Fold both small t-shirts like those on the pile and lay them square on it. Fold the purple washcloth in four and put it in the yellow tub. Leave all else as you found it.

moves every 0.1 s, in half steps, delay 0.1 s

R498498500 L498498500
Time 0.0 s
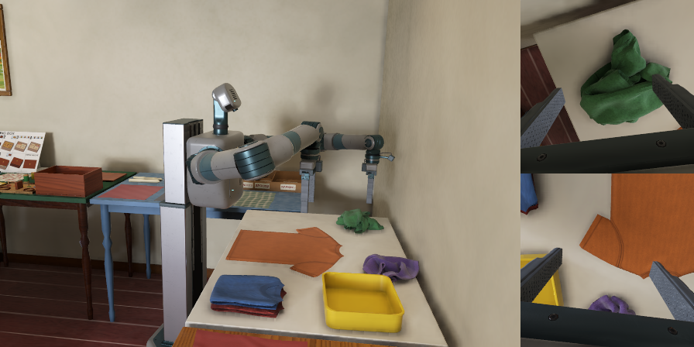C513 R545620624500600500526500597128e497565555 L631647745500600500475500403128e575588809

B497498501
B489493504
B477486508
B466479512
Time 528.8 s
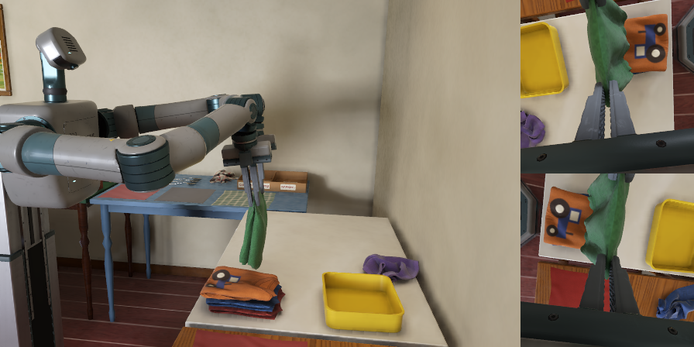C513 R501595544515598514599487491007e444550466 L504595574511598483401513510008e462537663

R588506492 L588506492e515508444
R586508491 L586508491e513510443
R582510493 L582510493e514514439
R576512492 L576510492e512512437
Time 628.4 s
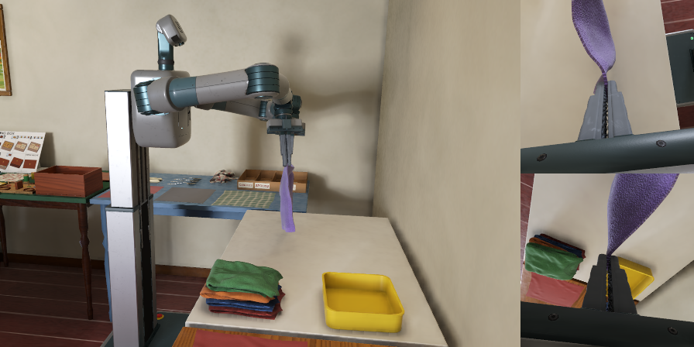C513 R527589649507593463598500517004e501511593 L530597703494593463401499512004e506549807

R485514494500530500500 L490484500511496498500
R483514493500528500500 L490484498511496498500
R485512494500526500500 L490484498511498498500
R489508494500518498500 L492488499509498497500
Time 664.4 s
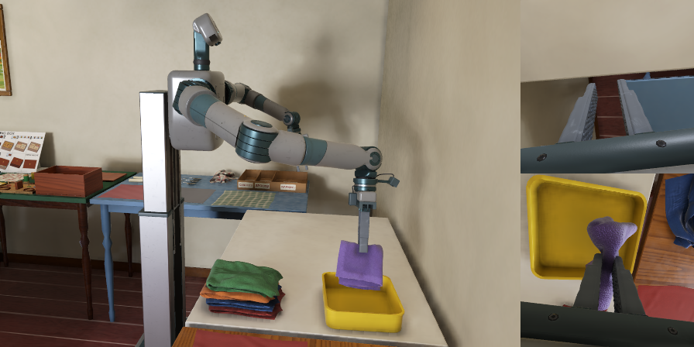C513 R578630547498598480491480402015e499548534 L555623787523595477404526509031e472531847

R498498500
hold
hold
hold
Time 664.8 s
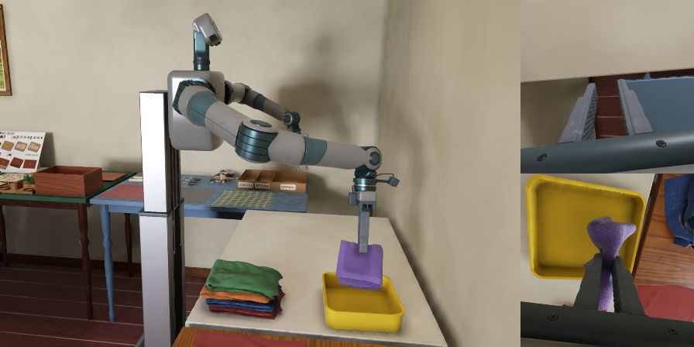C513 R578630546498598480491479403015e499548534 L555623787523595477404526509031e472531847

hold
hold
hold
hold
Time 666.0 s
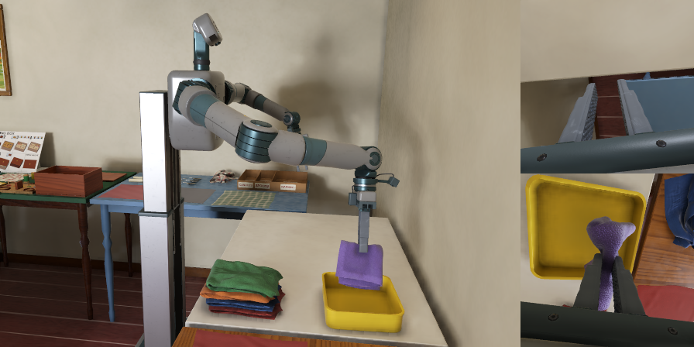C513 R578630546498598480491479403015e499548534 L555623787523595477404526509031e472531847

hold
R497506493496500501500
R498512488492500501500
R497520479488500502500
R498524477486500500500
R496530475484500501500
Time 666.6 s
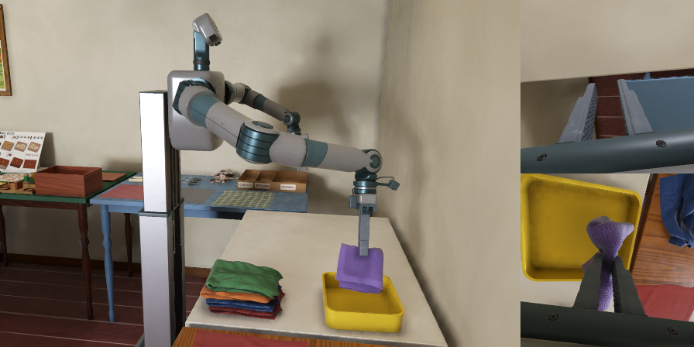C513 R578632544498597475491475404015e500549535 L555623787523595477404526509031e472531847

R496532477484500501500
R496536477482500501500
R497538479480500501500
R498542486480500501500
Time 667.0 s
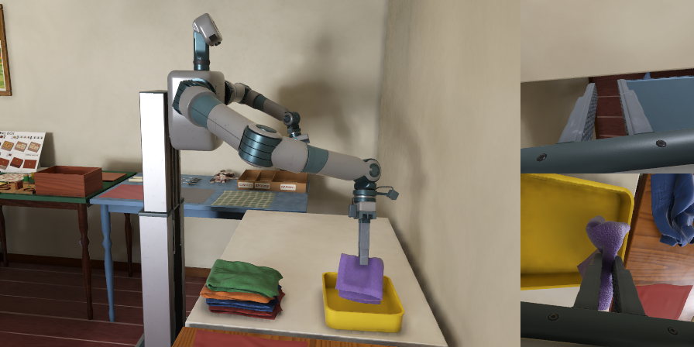C513 R577638540497594466491465407015e501552536 L555623787523595477404526509031e472531847

R499546494482500501500
R498550502482500501500
R500552510484500501500
R501554518486500500500
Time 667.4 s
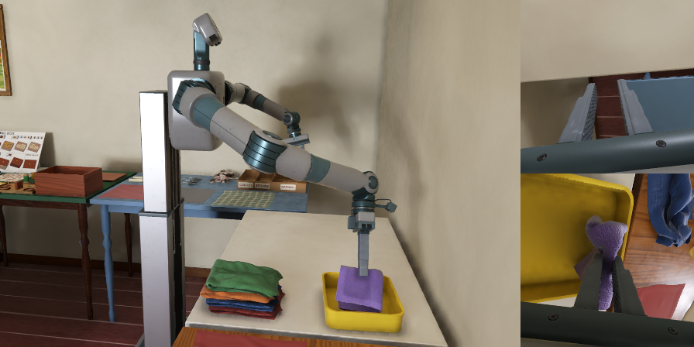C513 R578647539496589456492455411015e505556540 L555623787523595477404526509031e472531847

R500554524488500500500
R501552531
R501550535
R502548537500500500500
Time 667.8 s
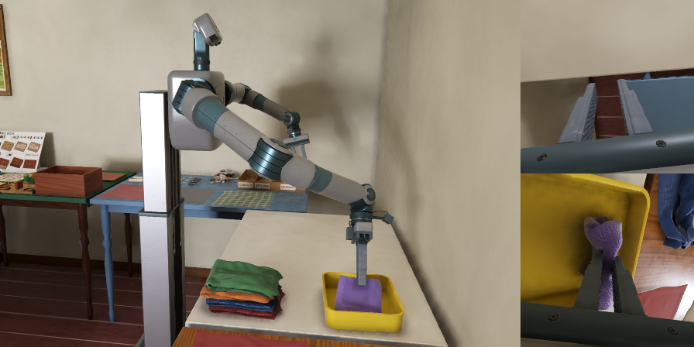C513 R578656544495586450492450414015e509562546 L555623788523595477404526509031e472531847

R502544539504500499500
R502542539508500499500
R500538536511500498500
R501536533512500498500
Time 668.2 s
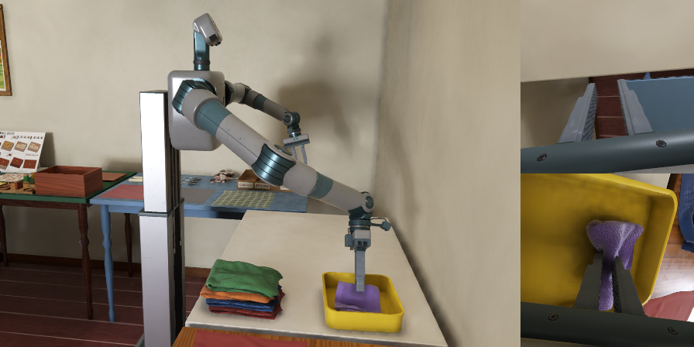C513 R579664550495588452492452413015e511567551 L555623788523595477404526509031e472531847

R499534530514500498500
R500530526514500498500
R500526524514500498500
R501522520514500498500
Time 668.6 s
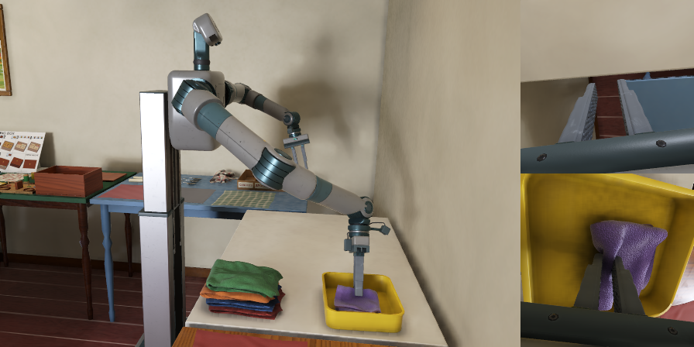C513 R579670556496591459491459409015e511570553 L555623788523595477404526509031e472531847

R499520516514500498500
R500512512
hold
R500500502
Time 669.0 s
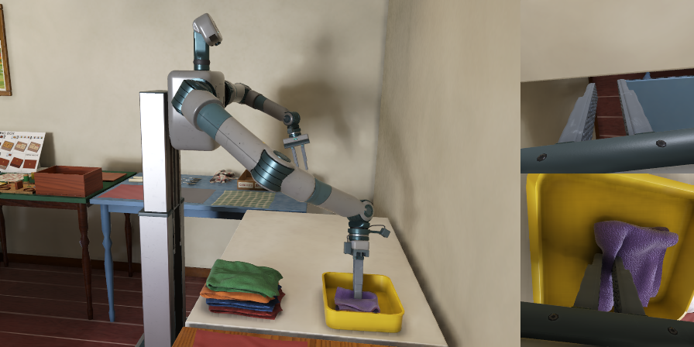C513 R579673558497594465491465407015e511572553 L555623788523594477404526509031e472531847

hold
R498500500
R498500500502500500510
R498500502502500498505
R499500506504500499510
R499498506506500499500
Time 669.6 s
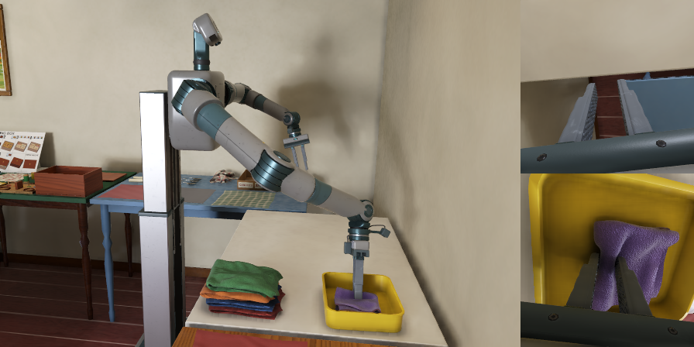C513 R580673559497594466491466406021e511572553 L555623788523595477404526509031e472531847

R499498506506500499509
R497498506506500499500
R497498506506498499508
R499498508506498499500
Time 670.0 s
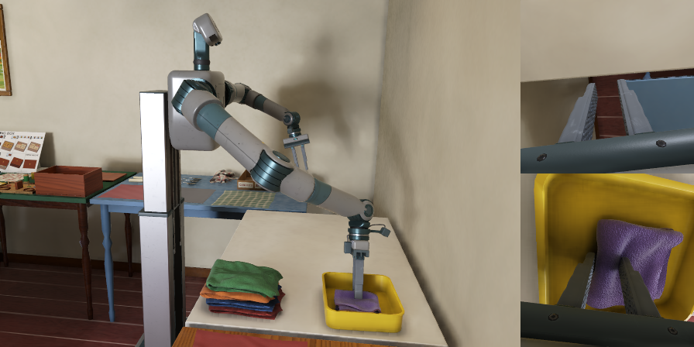C513 R580673560497595469491469405036e510572552 L555623788523594477404526509031e472531847

R499498506506500499500
hold
R498496502
R497482504504500501500
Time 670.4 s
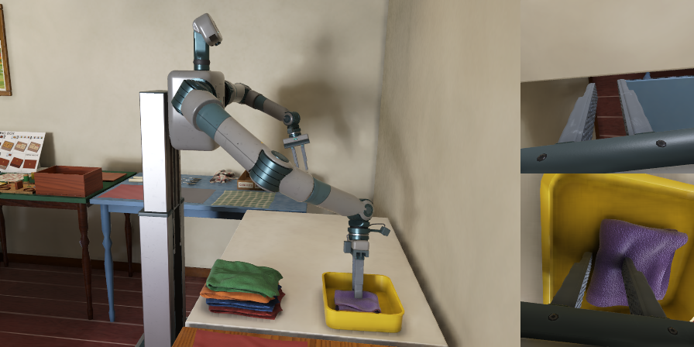C513 R580673561498596472491472404044e509572552 L555623788523594477404526509031e472531847

R499466506506500501500
R499454508508500499500
R499452508508500499503e499472482
R499452508508500499503
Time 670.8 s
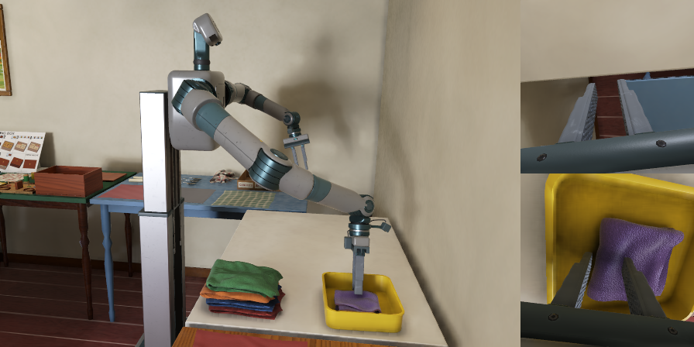C513 R580669562498597475491475404044e509570550 L555623788523595477404526509031e472531847

R499452508506500499505
R497450508506500501500
R493446505506500501509
R491438505508500503500
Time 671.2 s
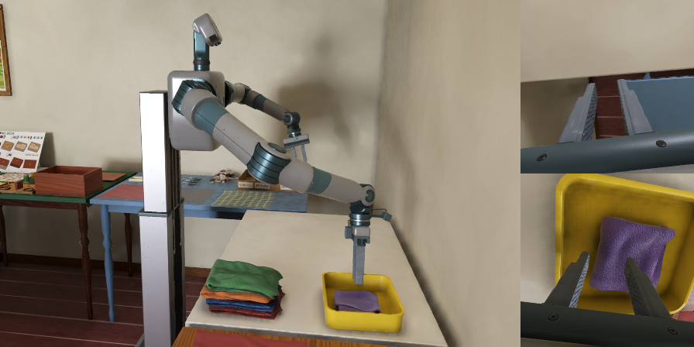C513 R580661564498598479491479403052e507565546 L555623788523595477404526509031e472531847

R489428504508500503508
R489424504508500503500
R489424504508500503506
R491430505
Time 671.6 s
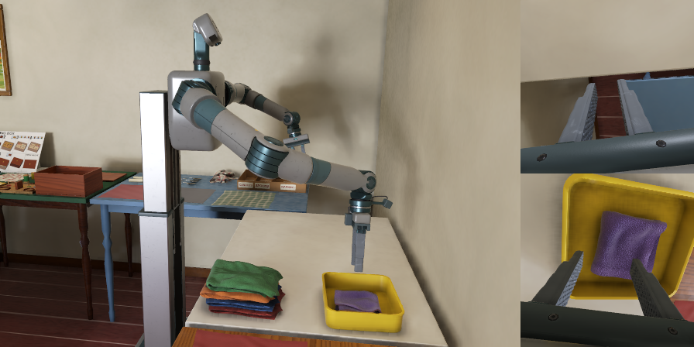C513 R579649565497598483491483402069e506560542 L555623787523594477404526509031e472531847

R491440505506500503500
R493460503
hold
hold
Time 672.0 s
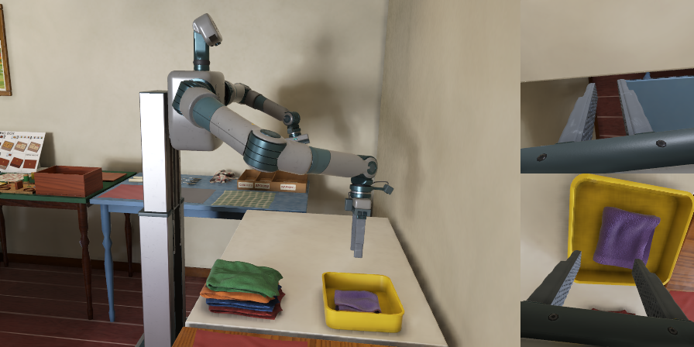C513 R578639565496599486491486401075e504555539 L555623788523594477404526509031e472531847

hold
R499490508500494502503 L498498500500500500507
R496478515500486502505 L498498500500500500513
R494468527499478504500
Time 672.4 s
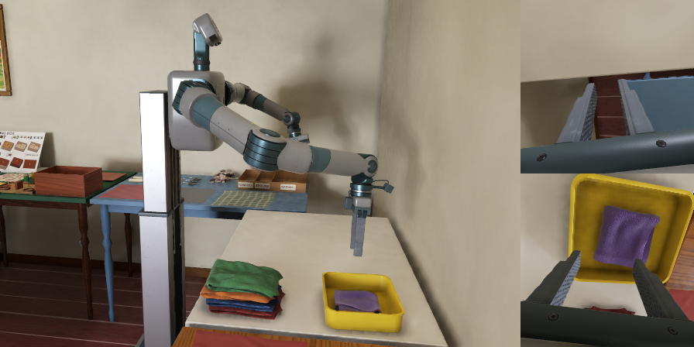C513 R577638566495599486492486401078e504555539 L555623787523595477404526509038e472531847

R489466533499474504503 L498498500500500500507
R485466540499470506500
R481468546499468506504 L498498498500500500507
R478466549499466508500
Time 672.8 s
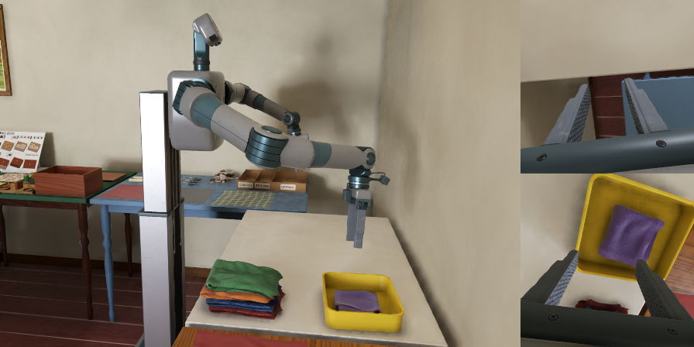C513 R576633571495599485507485401083e506553540 L555623788523595477404526508051e472531847

R475468553499464508504 L498498498500500500507
R472468558499462508500
R470470562499460508504 L496498499500500500507
R468470564496458510500
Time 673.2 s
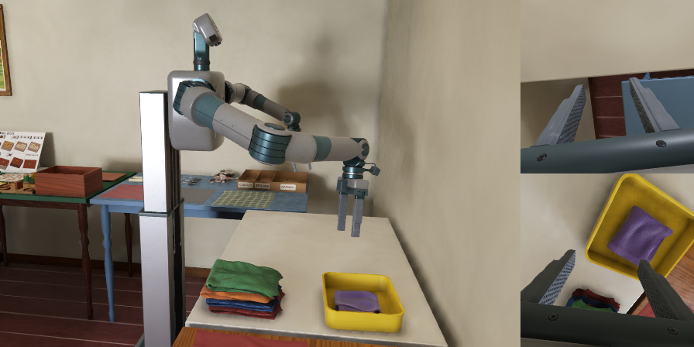C513 R572628580494598483528485405091e508551541 L555623787523595477404525508065e472531847

R466472563496458510505 L496498499500500498507
R463474565498458510500
R463474565499458508504 L498498500500500500507
R461476565499456508500e528490525
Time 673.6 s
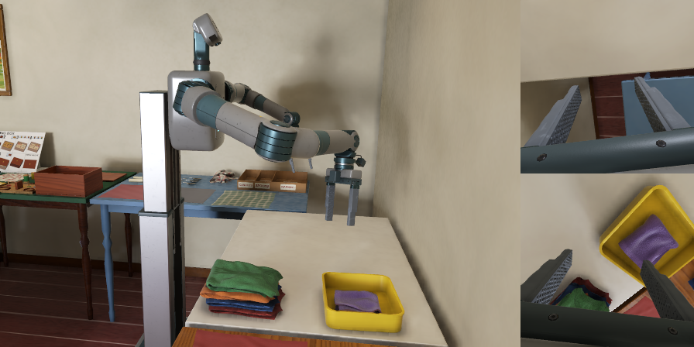C513 R567623591494598479552485416100e512549544 L555623788524594477404526509079e472531847

R461478565498456510504e532486527 L498496498500500500507
R461480565498458510500
R464480563498460510504 L498498498500500500507
R462482561499460508500e533482532
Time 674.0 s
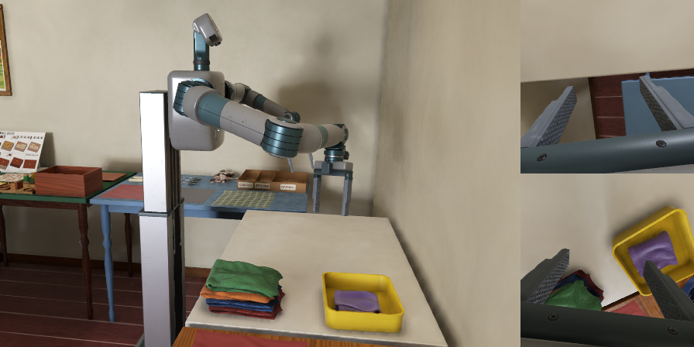C513 R561619603495597477573488432108e517547548 L555623788523594477404526509093e472531847

R465482557499462508503e535470532 L498498500500500500506
R467482555499464508500e535468532
R467484552499466508503 L496498497500500498508
R470486550499468508500e533478536
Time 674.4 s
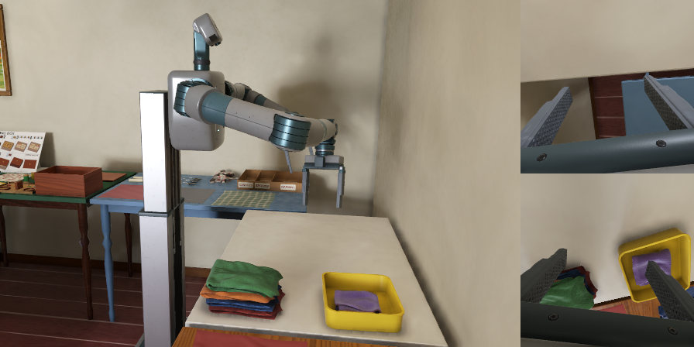C513 R555616613496597474587491451115e523543553 L555623788523594477404526508106e472531847

R471488544499470506500e529470531 L498496498500500500507
R474490538499474506500e528470531
R477492531499478504500
R484494522499486504500
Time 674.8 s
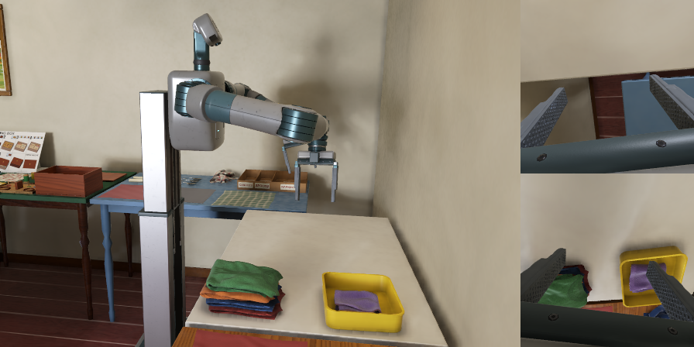C513 R551614622498596473595493468118e528539559 L555623788523594477404526508121e472531847

hold
hold
hold
hold
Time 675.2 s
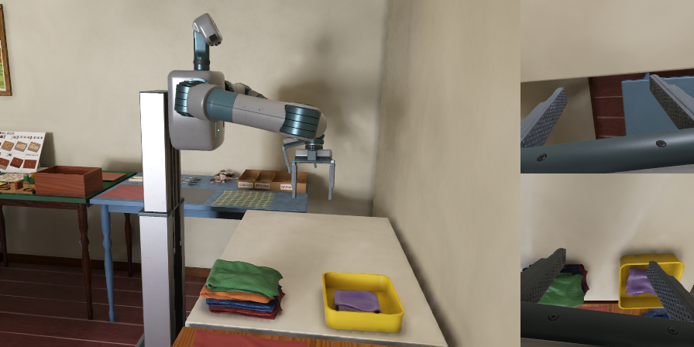C513 R549613625498596472597495475118e530538562 L555623788523594477404526508121e472531847

hold
hold
R497500495
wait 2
R498498498
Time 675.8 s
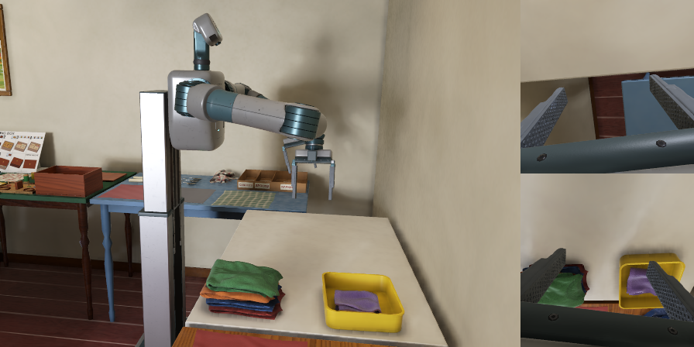C513 R549614624497596472597495474118e530538561 L555623788523594477404526508121e472531847

hold
hold
hold
hold
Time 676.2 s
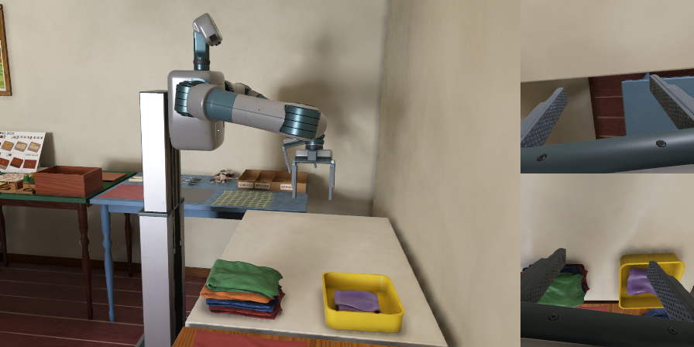C513 R549613624497596472597495474118e530538561 L555623788523594477404526508121e472531847

hold
hold
hold
hold
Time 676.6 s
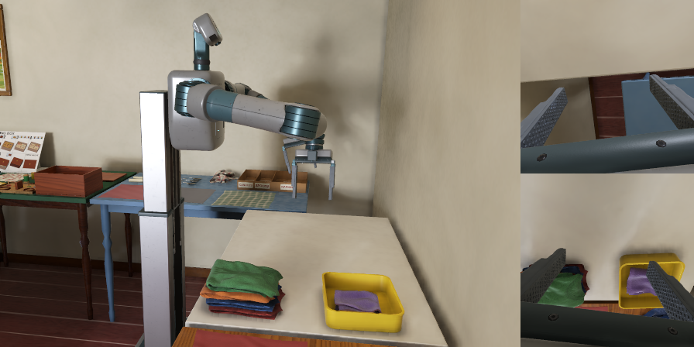C513 R549613624497596472597495474118e530538561 L555623788523594477404526508121e472531847

done
